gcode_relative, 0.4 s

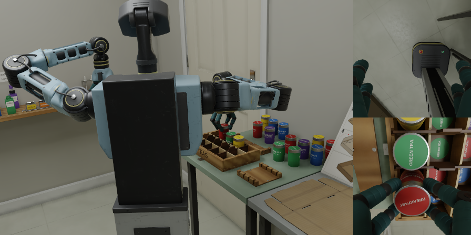R 493 -261 98, -1 1 -100, -50 87 1, 27, tips 19 -22 130, 19 22 130, -19 21 130, -19 -21 130. L 346 222 293, 0 0 -100, 0 -100 0, 112, tips 19 66 131, 19 -66 131, -19 -66 131, -19 66 131. Base. Camera -1002 -151 649, 95 6 -31, 5 -100 -7

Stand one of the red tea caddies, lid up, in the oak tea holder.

T1 G91 G1 X0.4 Y-0.6 Z-14.3 A0.0 B0.0 C0.0 S13.5
T1 M100 (thumb) 0.6 -6.3 1.4
T1 M100 (index) 0.0 10.8 3.4
T1 M100 (middle) 0.0 10.8 3.4
T1 M100 (ring) 0.0 -11.0 3.5
